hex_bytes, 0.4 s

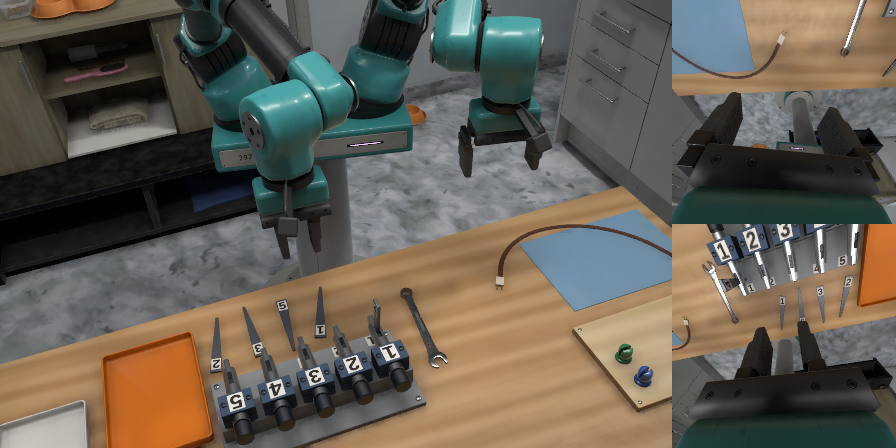R -95 601 665, 4 99 -11, -97 1 -24, 34. L 214 593 820, 0 100 0, -100 0 -9, 94. Camera 832, -5 65 76, 100 7 0

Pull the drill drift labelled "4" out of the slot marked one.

9EA475A3880C899733A42801801800800800800000
